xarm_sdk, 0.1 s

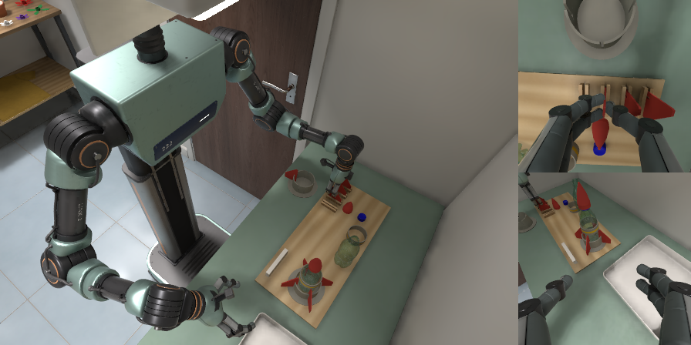R 480 -212 218, 39 55 -74, 82 -58 0, 90, tips 0 -54 145, 12 53 147, -12 53 147. L 467 365 69, 0 0 -100, 1 100 0, 0, tips 0 7 145, 12 -7 146, -12 -7 146. Base. Camera 633 -385 1060, -35 51 -79, 80 61 3
right.set_servo_cartesian([480.5, -212.1, 218.3, -179.7, -42.1, 54.5])
right.set_gripper_position(609)
right.move_thumb(0.0, -54.4, 145.1)
right.move_index(11.5, 53.0, 146.7)
right.move_middle(-11.5, 53.0, 146.7)
left.set_servo_cartesian([467.0, 365.4, 69.4, 179.9, 0.1, 179.4])
left.set_gripper_position(0)
left.move_thumb(0.0, 7.2, 144.7)
left.move_index(11.5, -7.1, 146.1)
left.move_middle(-11.5, -7.5, 145.8)
base.move(0.0, 0.0, 0.0)

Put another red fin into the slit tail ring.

right.set_servo_cartesian([480.3, -212.0, 218.4, -179.6, -42.1, 54.4])
right.move_thumb(0.0, -54.5, 145.0)
right.move_index(11.5, 53.3, 146.7)
right.move_middle(-11.5, 53.3, 146.7)
left.set_servo_cartesian([467.0, 365.3, 81.4, 179.9, 0.1, 179.4])
left.move_thumb(0.0, -15.9, 130.7)
left.move_index(11.5, 11.3, 136.8)
left.move_middle(-11.5, 9.7, 137.4)
base.move(-0.1, 0.1, 0.0)
